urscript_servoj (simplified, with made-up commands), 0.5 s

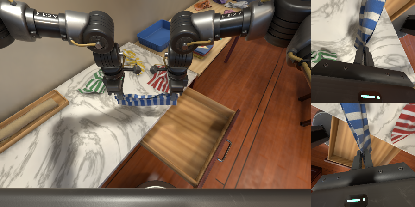R joints 102 9 -110 97 -71 11 -92, 507 -75 979, -1 1 -100, 100 -1 -1, 9. L joints 103 20 -111 104 -71 8 83, 508 150 980, 0 0 -100, -100 0 0, 6. Torso joints 777. Base. Head 0 54. Camera 123 -1 1463, 58 0 -81, 0 -100 0
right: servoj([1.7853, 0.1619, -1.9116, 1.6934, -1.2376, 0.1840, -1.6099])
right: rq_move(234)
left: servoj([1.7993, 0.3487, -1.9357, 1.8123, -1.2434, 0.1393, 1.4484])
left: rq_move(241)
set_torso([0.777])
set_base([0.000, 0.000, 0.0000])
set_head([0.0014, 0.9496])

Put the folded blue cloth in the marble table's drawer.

right: servoj([1.7850, 0.1584, -1.9099, 1.6915, -1.2378, 0.1851, -1.6079])
right: rq_move(241)
left: servoj([1.7994, 0.3534, -1.9361, 1.8160, -1.2436, 0.1378, 1.4462])
left: rq_move(242)
set_base([0.000, 0.000, -0.0283])
set_head([0.0036, 0.9496])
